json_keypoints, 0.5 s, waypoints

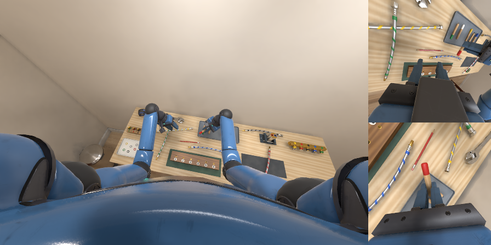R 516 -126 107, 0 40 -92, 76 59 26, 13. L 481 99 177, 0 -48 -88, 0 -88 48, 36. Base. Camera 97 4 920, 50 3 -86, 7 -100 0
{"right": {"points": [516.2, -174.3, 216.7, 504.0, -135.9, 102.5, 528.8, -116.5, 111.0]}, "left": {"points": [480.9, 156.1, 282.8, 480.9, 74.2, 190.7, 480.8, 123.5, 163.9]}, "base": [0.0, 0.0, 0.000]}

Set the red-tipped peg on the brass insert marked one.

{"right": {"points": [482.1, -141.7, 208.0, 468.8, -75.9, 107.5, 494.8, -68.8, 112.5]}, "left": {"points": [454.7, 136.0, 266.5, 454.6, 36.9, 193.2, 454.3, 79.7, 156.9]}, "base": [0.1, 0.1, 0.000]}
